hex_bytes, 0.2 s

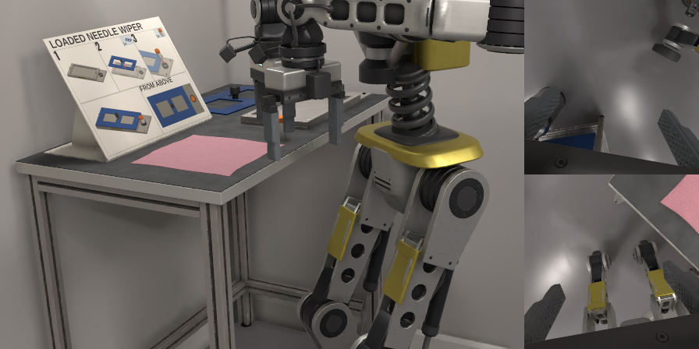R 9 353 1438, 0 100 0, -41 0 91, 110. L 52 321 1142, 0 100 0, 80 0 60, 110. Base. Camera 485, -1 31 95, 100 4 0

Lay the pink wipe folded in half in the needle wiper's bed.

800800800800800800000800800800800800800000804800739
